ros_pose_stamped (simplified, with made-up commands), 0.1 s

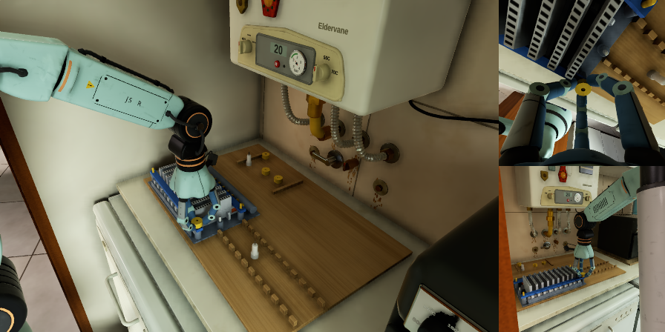R 365 23 65, 0 0 -100, 3 -100 0, 20, tips 0 -17 146, 18 6 147, -16 9 146. Base. Camera 118 -526 580, 50 69 -53, 82 -58 1
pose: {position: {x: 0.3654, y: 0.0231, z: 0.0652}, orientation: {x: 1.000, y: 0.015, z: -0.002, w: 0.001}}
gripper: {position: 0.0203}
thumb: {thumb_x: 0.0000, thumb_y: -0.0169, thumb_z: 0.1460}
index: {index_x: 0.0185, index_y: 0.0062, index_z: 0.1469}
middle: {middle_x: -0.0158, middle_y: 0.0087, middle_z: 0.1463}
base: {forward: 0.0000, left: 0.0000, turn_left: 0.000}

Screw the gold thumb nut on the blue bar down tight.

pose: {position: {x: 0.3661, y: 0.0228, z: 0.0650}, orientation: {x: 1.000, y: 0.012, z: -0.002, w: 0.001}}
gripper: {position: 0.0265}
thumb: {thumb_x: 0.0000, thumb_y: -0.0204, thumb_z: 0.1459}
index: {index_x: 0.0221, index_y: 0.0088, index_z: 0.1469}
middle: {middle_x: -0.0193, middle_y: 0.0097, middle_z: 0.1462}
base: {forward: -0.0001, left: -0.0001, turn_left: 0.000}
